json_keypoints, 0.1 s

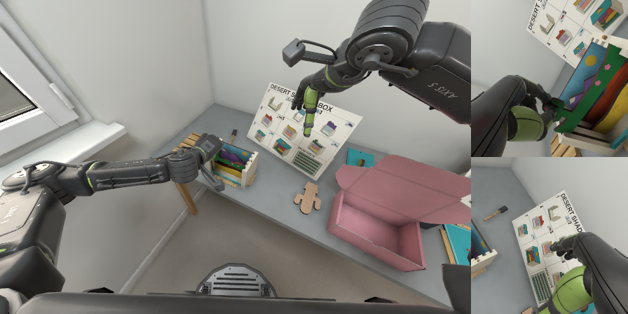R 457 -162 355, 0 0 -100, 100 0 0, 96, tips 15 -12 123, 21 106 124, 4 106 125, -13 107 122, -28 104 102. L 509 100 159, 53 19 -83, -74 58 -34, 0, tips 22 -59 116, 22 -73 126, 6 -44 74, -10 -40 67, -21 -39 60. Base. Head 2 48. Camera 102 2 596, 66 2 -75, 3 -100 0
{"right": {"points": [457.4, -161.6, 475.4, 399.2, -161.5, 355.6, 515.2, -161.6, 355.3], "thumb": [14.9, -12.0, 123.1], "index": [21.1, 105.6, 124.2], "middle": [3.9, 106.3, 125.3], "ring": [-12.5, 106.7, 121.6], "little": [-28.1, 104.3, 102.2]}, "left": {"points": [445.9, 77.4, 258.9, 501.5, 106.1, 156.1, 516.4, 94.6, 162.8], "thumb": [22.4, -59.1, 116.0], "index": [21.8, -73.1, 126.4], "middle": [5.9, -43.6, 74.3], "ring": [-10.2, -39.5, 66.8], "little": [-21.1, -38.6, 60.4]}, "base": [0.0, 0.0, 0.000], "head": [0.026, 0.842]}

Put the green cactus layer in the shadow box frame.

{"right": {"points": [457.4, -161.6, 475.4, 399.2, -161.5, 355.5, 515.2, -161.6, 355.3]}, "left": {"points": [445.4, 75.9, 239.2, 501.6, 106.0, 137.1, 516.5, 94.6, 143.9], "thumb": [22.6, -63.0, 113.5], "index": [21.5, -67.8, 125.4], "middle": [5.8, -43.3, 74.9], "ring": [-10.2, -39.6, 66.4], "little": [-21.0, -39.1, 60.7]}, "base": [0.1, 0.1, 0.000]}
